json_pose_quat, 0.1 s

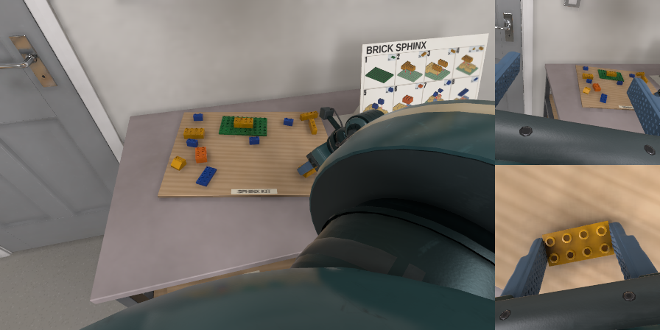R 282 -486 31, 45 -6 -89, -13 -99 0, 62. L 310 242 435, 65 -76 -7, -76 -65 -5, 110. Base. Head -44 47. Camera 87 -55 493, 50 -47 -73, -69 -72 0
{"right": {"position": [0.282, -0.486, 0.031], "rotation": [0.013, 0.970, -0.065, 0.232], "gripper": 0.062}, "left": {"position": [0.310, 0.242, 0.435], "rotation": [0.270, 0.657, -0.321, 0.626], "gripper": 0.110}, "base": [0.000, 0.000, 0.000], "head": [-0.762, 0.813]}

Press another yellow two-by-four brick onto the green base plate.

{"right": {"position": [0.287, -0.486, 0.047], "rotation": [0.012, 0.971, -0.056, 0.233], "gripper": 0.053}, "head": [-0.761, 0.812]}
